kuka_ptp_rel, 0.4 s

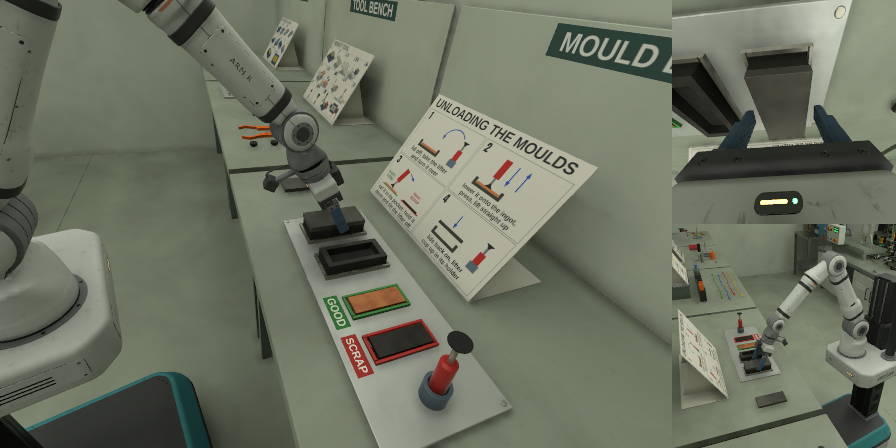R joints 8 22 115 -6 17 9, 614 -82 49, 43 -9 -90, 21 98 0, 78. Torso joints 426. Base. Camera 256 -567 452, 49 65 -58, 83 -54 9

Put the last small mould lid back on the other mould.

PTP_REL {A1 -1.95, A2 -1.93, A3 -0.64, A4 -1.78, A5 2.71, A6 3.34}
